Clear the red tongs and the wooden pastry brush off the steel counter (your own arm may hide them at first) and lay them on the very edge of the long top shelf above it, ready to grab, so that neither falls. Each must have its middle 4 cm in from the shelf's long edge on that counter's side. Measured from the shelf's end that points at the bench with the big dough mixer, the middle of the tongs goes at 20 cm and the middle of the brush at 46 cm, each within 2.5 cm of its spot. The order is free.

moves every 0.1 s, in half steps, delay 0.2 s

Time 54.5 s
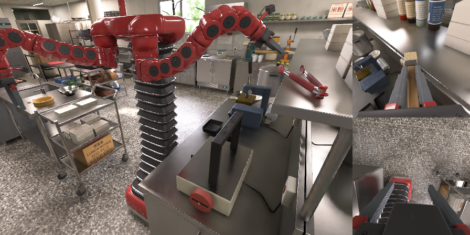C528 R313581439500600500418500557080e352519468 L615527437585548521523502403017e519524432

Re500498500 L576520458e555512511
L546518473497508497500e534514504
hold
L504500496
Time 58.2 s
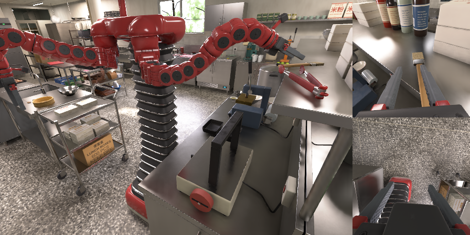C528 R313582439500600500418500557080e352519468 L623533434590543510512499401042e527536439

L448492541
L454492539
L458490534500500503500
L462494533
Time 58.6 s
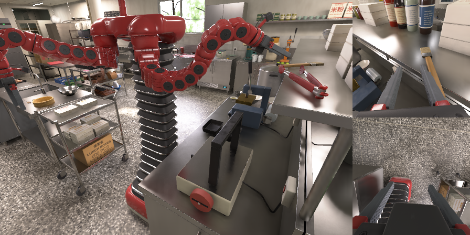C528 R313581439500600500418500557080e352519468 L614531440590543510512499401042e526541447

L471494525
hold
hold
hold
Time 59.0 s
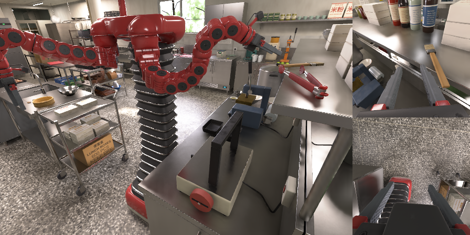C528 R313581439500600500418500557080e352519468 L608530444589543510512499401042e527542452

hold
hold
hold
hold
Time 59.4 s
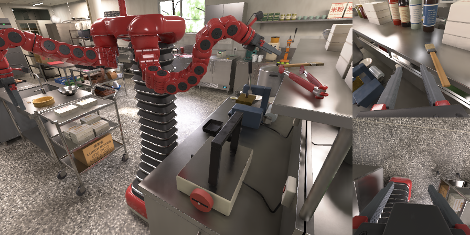C528 R313581439500600500418500557080e352519468 L608531444589544511512500401042e527542452

L497498508
hold
hold
hold
L500498506
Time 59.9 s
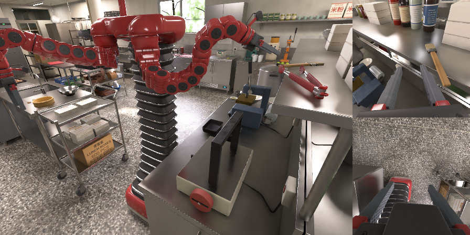C528 R313581439500600500418500557080e352519468 L608531445589544510512500401042e527542453

hold
hold
hold
hold
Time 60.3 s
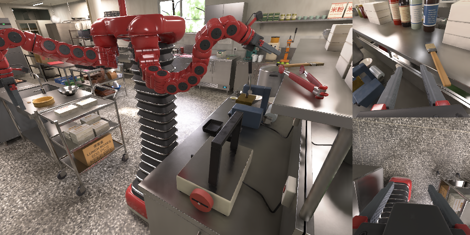C528 R313581439500600500418500557080e352519468 L608531445589544511512500401042e527542453

hold
hold
hold
hold
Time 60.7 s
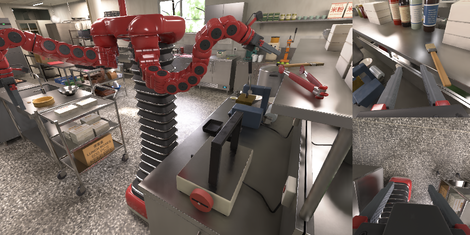C528 R313581439500600500418500557080e352519468 L608531445589544511512500401042e527542453

done
